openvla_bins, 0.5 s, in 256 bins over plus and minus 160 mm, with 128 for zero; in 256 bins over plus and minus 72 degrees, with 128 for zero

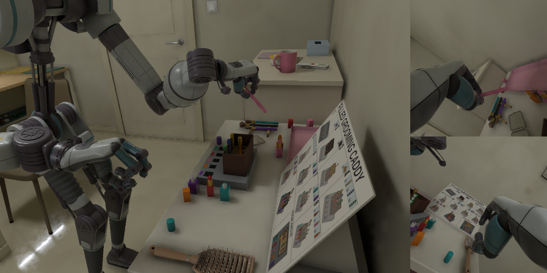R -150 106 647, 70 69 16, 67 -57 -46, 12, tips 24 36 133, 26 81 135, 9 54 93. L 157 -158 990, 31 49 81, -75 65 -10, 0, tips 22 -45 153, 24 -71 155, 9 -55 79. Base. Camera 528, -7 -90 -44

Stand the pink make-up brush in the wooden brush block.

128 128 128 128 128 128 25 128 128 128 128 128 128 128 128 128 114 147 92 155 139 149 0 128 128 128 128 128 128 128 128 128 128 128 128
